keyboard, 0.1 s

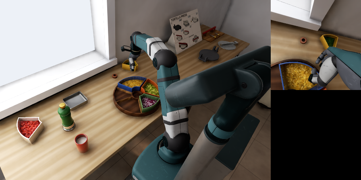R 29 742 941, 5 84 -55, -10 55 83, 10, tips 17 29 106, 17 65 108, 6 44 73. Camera 1645, 5 69 72, 100 -7 0

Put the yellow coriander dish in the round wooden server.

> d2 w10 i2 e10 j2 index 0 1 0
